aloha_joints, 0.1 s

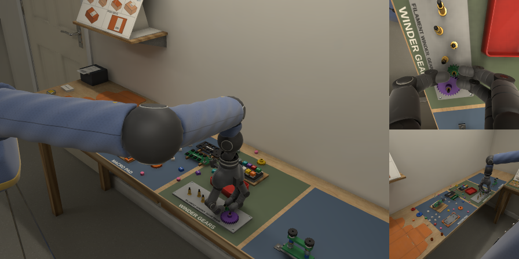R joints 102 53 -117 99 -72 4 126, 760 -419 821, 0 0 -100, 99 15 0, 14, tips 0 -20 159, 15 18 160, -15 15 159. Torso joints 648. Base. Camera 224 -1321 1699, 37 79 -49, 91 -42 1
[1.784, 0.919, -2.046, 1.727, -1.256, 0.072, 2.206, 0.09, 0.000, -0.020, 0.159, 0.015, 0.018, 0.160, -0.015, 0.015, 0.159, 0.648, 0.000, 0.000, 0.000]

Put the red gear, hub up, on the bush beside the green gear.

[1.787, 0.919, -2.044, 1.728, -1.259, 0.074, 2.206, 0.09, 0.000, -0.020, 0.159, 0.015, 0.017, 0.160, -0.015, 0.017, 0.160, 0.648, 0.000, 0.000, 0.000]
